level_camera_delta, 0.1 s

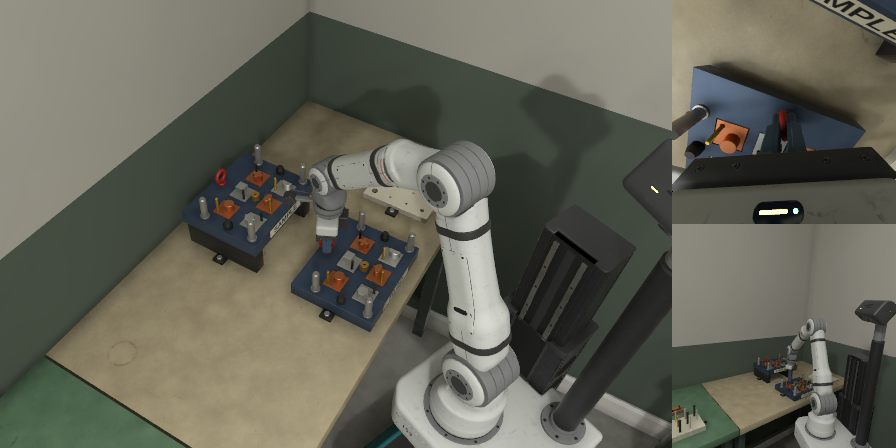R 22 1083 917, 0 100 0, 6 0 100, 8. Base. Camera 1142, 3 74 67, 100 -4 0

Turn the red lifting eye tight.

R500500500500559500493 B500500500
